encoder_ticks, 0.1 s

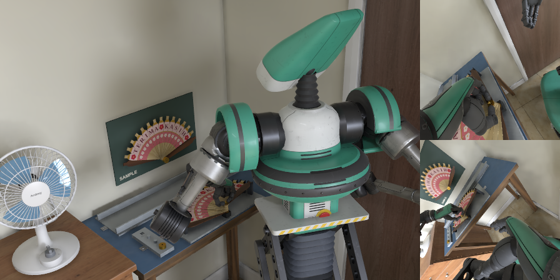R joints -55 24 5 134 80 -49 25, 180 -85 108, -17 96 -23, 85 2 -53, 96, tips 15 -12 123, 21 106 124, 4 106 125, -13 107 122, -28 104 102. L joints -10 41 -11 119 58 -63 -36, 345 175 54, -1 -2 -100, -52 85 -1, 5, tips 18 -31 107, 18 -59 108, 6 -43 68, -10 -41 60, -21 -40 55. Torso joints 337. Base. Camera -1118 473 1015, 89 -16 -42, -20 -98 -6
1420,2317,2102,3571,2956,1491,2338,96,15,-12,123,21,106,124,4,106,125,-13,107,122,-28,104,102,1938,2513,1919,3401,2711,1332,1637,5,18,-31,107,18,-59,108,6,-43,68,-10,-41,60,-21,-40,55,337,0,0,2048

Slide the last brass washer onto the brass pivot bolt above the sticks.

1420,2317,2102,3571,2956,1491,2338,96,15,-12,123,21,106,124,4,106,125,-13,107,122,-28,104,102,1938,2513,1919,3401,2711,1332,1637,8,18,-29,107,18,-61,108,6,-44,68,-10,-40,61,-21,-40,55,337,0,0,2048
